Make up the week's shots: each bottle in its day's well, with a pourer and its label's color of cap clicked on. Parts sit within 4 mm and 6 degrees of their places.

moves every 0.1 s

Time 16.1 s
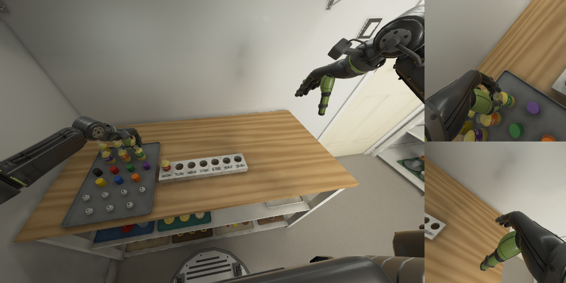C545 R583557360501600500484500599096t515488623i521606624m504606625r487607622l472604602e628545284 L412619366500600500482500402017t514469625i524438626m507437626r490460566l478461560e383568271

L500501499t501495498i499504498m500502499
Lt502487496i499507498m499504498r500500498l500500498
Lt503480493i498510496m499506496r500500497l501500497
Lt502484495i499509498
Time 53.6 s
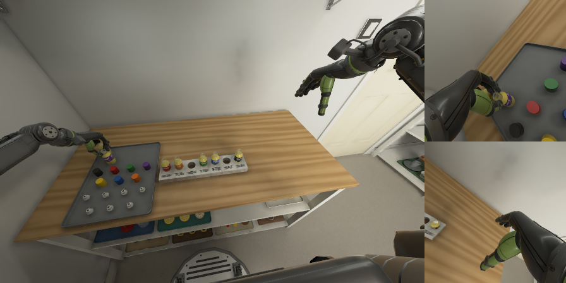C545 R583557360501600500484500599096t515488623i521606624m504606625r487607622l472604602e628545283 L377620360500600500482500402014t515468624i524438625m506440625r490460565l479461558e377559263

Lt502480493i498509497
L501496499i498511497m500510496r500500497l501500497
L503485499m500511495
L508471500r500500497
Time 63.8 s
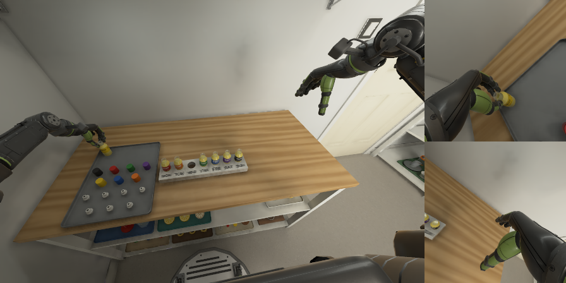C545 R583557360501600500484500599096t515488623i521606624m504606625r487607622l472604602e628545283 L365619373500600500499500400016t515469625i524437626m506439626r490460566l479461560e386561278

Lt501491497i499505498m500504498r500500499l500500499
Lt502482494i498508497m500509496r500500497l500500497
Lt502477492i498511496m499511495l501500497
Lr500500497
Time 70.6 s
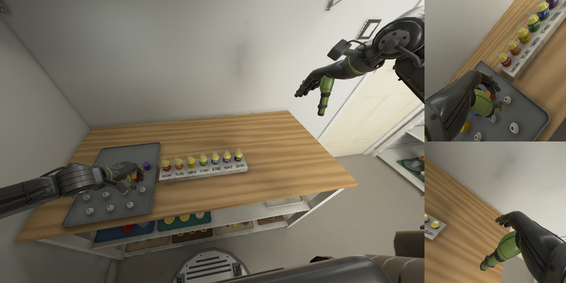C544 R583558360500600500484500599096t515488623i521606624m504606625r487607622l472604602e628545284 L429624323500600500482500402022t515472624i524435625m506435625r490460566l479461559e372553249

hold
L500499499
hold
hold
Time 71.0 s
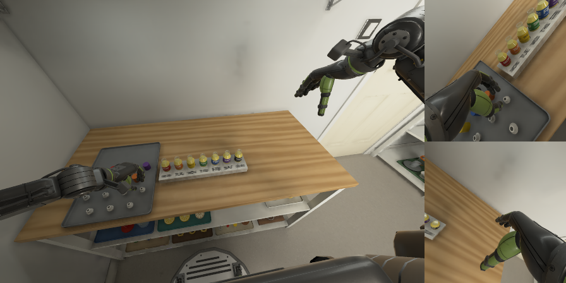C545 R583558360500600500484500599096t515488623i521606624m504606625r487607622l472604602e628545283 L429625323500600500481500402022t515472624i524435625m506435625r490460566l479461559e371553249

hold
hold
L501500500
hold
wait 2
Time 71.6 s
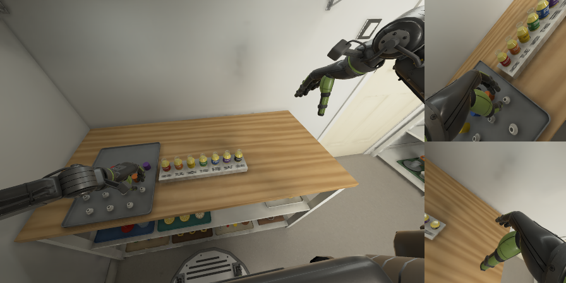C545 R583558360500600500484500599096t515488623i521606624m504606625r487607622l472604602e628545283 L429625323500600500482500402022t515472624i524435625m506435625r490460566l479461559e371553249

L500506498
L501514497
L501516497
L501513498t500496500i500505500m500504500
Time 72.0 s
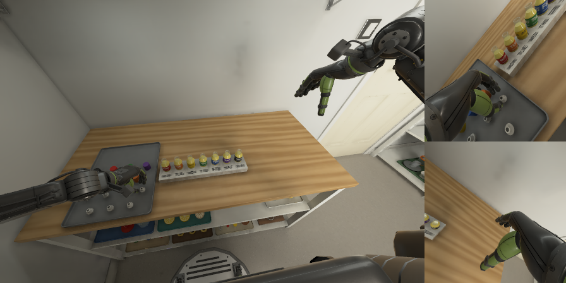C545 R583558360500600500484500599096t515488623i521606624m504606625r487607622l472604602e628545284 L429630323500600500481500402022t515472624i524435625m506435625r490460566l479461559e372555250

L500511499
L500510499t500496500i500505500m500504500
Lt500496500i500505500m500504500
L500501499m500504500
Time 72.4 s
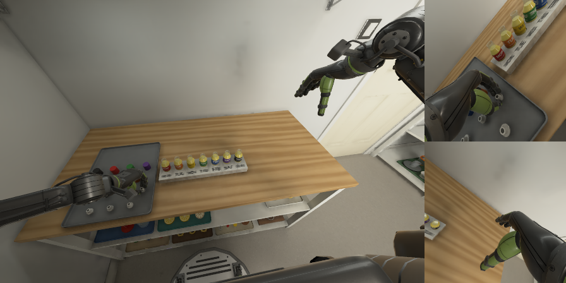C545 R583558360500600500484500599096t515488623i521606624m504606625r487607622l472604602e628545283 L429634322500600500482500402014t515468624i524440626m506439625r490460566l479461559e372557251

Lt500496500
Lt500499500i499502500m500501500
Lt500494498i499504498m500502499r500500498l500499499
Lt501494498i499505498r500500497l501500497
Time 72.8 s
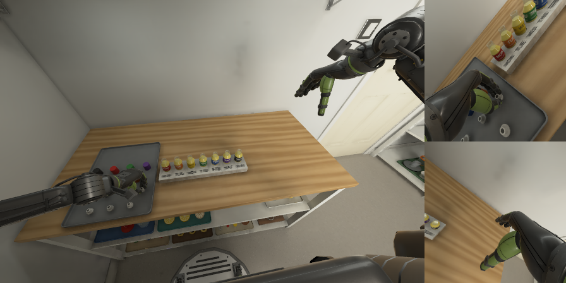C545 R583558360500600500484500599096t515488623i521606624m504606625r487607622l472604602e628545284 L429635323500600500482500402007t515465624i524443626m506442625r490460566l479461559e372557251

Lt501495498i500503498
Lt501495498i499504499m500502499r500500497l501499497
L500496499t501493498i499505499m500503499r500500497l501500497
L502483500t501492498i499506499
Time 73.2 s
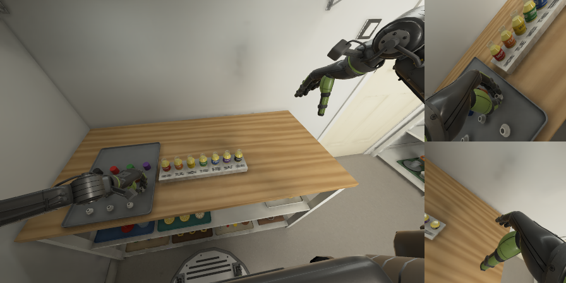C545 R583558360500600500484500599096t515488623i521606624m504606625r487607622l472604602e628545283 L429634323500600500482500402006t515464623i524444625m506443624r490460562l479461556e372557251

L507469502r500500497l500500498e499487501
L519463506l500500498e504485515
L533464511t502492498m499504499r500499497
L544473516t502493498l500499498
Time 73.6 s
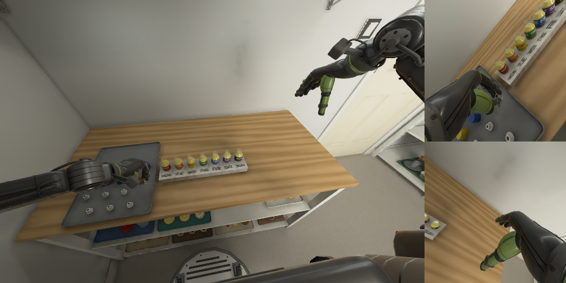C544 R583557360500600500484500599096t515488623i521606624m504606625r487607622l472604602e628545284 L437620326500600501482501402005t514463624i524444626m506443624r490460559l479461553e374551257

L550484517m500503499r500499498
L553490518t502495498m500502499r500499499e530495554
L553491518t502496499i499504498m500501499r499499499l500499500
L553490518r499499500
